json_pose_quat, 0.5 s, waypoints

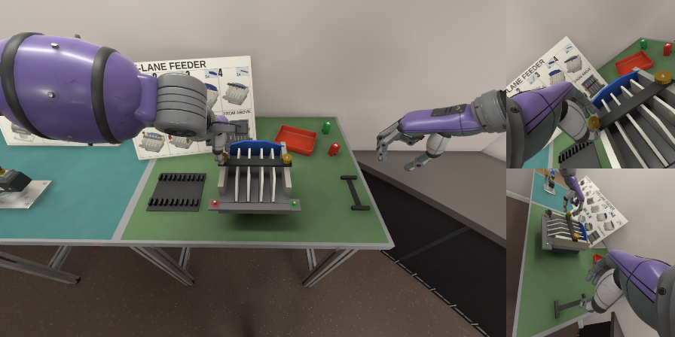R 442 -312 197, 0 0 -100, 66 75 0, 35, tips 15 21 125, 24 72 125, 6 72 125, -10 40 66. L 498 76 159, 0 -1 -100, -100 5 0, 29, tips 15 -25 125, 24 -69 126, 7 -69 125, -10 -40 66. Base. Head 0 50. Camera 158 0 504, 64 0 -76, 0 -100 0
{"right": {"position": [0.442, -0.312, 0.197], "rotation": [0.000, -0.351, -0.937, -0.001], "gripper": 0.035, "thumb": [0.015, 0.021, 0.125], "index": [0.024, 0.072, 0.125], "middle": [0.006, 0.072, 0.125], "ring": [-0.010, 0.040, 0.066]}, "left": {"position": [0.498, 0.076, 0.159], "rotation": [0.004, 0.689, -0.725, 0.002], "gripper": 0.029, "thumb": [0.015, -0.025, 0.125], "index": [0.024, -0.069, 0.126], "middle": [0.007, -0.069, 0.125], "ring": [-0.010, -0.040, 0.066]}, "base": [0.000, 0.000, 0.000], "head": [-0.001, 0.870]}

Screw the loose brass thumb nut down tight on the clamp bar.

{"right": {"gripper": 0.036, "thumb": [0.015, 0.021, 0.124]}, "left": {"position": [0.498, 0.076, 0.153], "rotation": [0.001, 0.907, -0.421, 0.003], "gripper": 0.007, "thumb": [0.015, -0.029, 0.125], "index": [0.024, -0.060, 0.126], "middle": [0.007, -0.062, 0.125]}}
